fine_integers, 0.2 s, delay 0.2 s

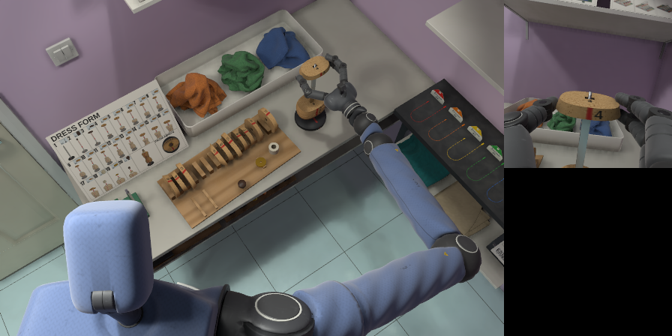R 1008 -244 305, 74 67 0, 67 -74 8, 97, tips 0 -62 177, 15 56 178, -15 59 178. Base. Camera -58 -271 1668, 44 12 -89, 16 -99 -5
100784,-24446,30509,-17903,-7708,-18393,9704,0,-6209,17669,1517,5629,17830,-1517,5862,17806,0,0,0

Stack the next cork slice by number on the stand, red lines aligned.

100749,-24372,26911,-17910,-7707,-18392,8244,0,-5606,17692,1517,5110,17828,-1517,5268,17818,0,-1,1
